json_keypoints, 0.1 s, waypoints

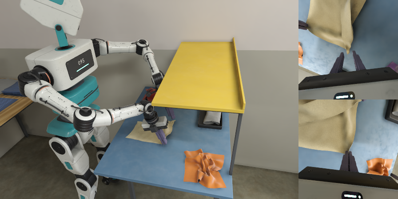R 570 7 26, 26 17 -95, 96 10 27, 2. L 551 214 55, 28 3 -96, -67 72 -17, 36. Base. Camera 887 -815 841, -36 77 -52, 92 37 -9
{"right": {"points": [539.7, -12.6, 140.5, 559.9, 6.2, 23.2, 580.8, 8.4, 29.2]}, "left": {"points": [517.9, 211.0, 170.0, 532.2, 234.2, 49.8, 569.6, 194.2, 59.4]}, "base": [0.0, 0.0, 0.000]}

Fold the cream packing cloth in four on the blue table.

{"right": {"points": [539.0, -13.1, 141.0, 560.2, 5.7, 23.9, 579.6, 7.8, 29.5]}, "left": {"points": [515.1, 217.2, 187.9, 524.6, 235.3, 66.4, 567.2, 201.3, 77.4]}}
